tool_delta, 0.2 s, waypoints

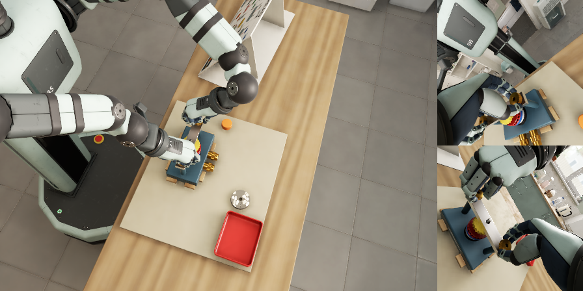R -49 806 345, -1 100 1, 100 1 -1, 19, tips 12 23 104, 20 54 105, 5 55 105, -9 36 47. L -10 807 461, -1 100 -1, 100 0 -7, 19, tips 12 -23 104, 19 -56 105, 4 -54 105, -9 -36 47. Base. Camera 936, 5 90 43, 100 -5 0

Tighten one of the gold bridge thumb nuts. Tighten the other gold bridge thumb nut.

R499500499499500567485t502522493i498490497m500490496r500499500 L501499498501501566485t502479493i499510497m501511495r500500501 B500500500
